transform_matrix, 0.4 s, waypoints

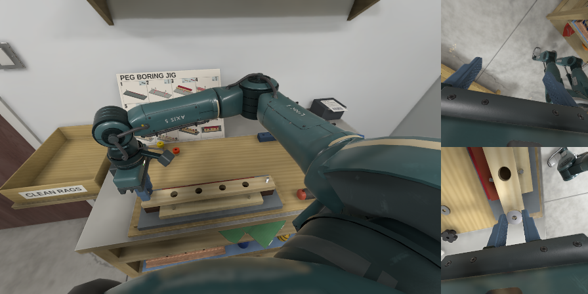R 423 -40 110, 0 0 -100, -89 45 0, 26. L 271 514 289, 0 0 -100, 0 -100 0, 110. Base. Head -36 42. Camera 97 -49 500, 60 -44 -67, -59 -81 0
right matrix: -0.454 -0.891 0.000 0.423 -0.891 0.454 0.001 -0.040 -0.001 0.001 -1.000 0.110; gripper: 0.026
left matrix: 1.000 0.000 0.000 0.271 0.000 -1.000 0.000 0.514 0.000 0.000 -1.000 0.289; gripper: 0.110
base: 0.000 0.000 0.000
head: -0.626 0.731

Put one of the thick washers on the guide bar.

right matrix: -0.454 -0.891 0.001 0.423 -0.891 0.454 0.002 -0.040 -0.003 0.000 -1.000 0.102; gripper: 0.000
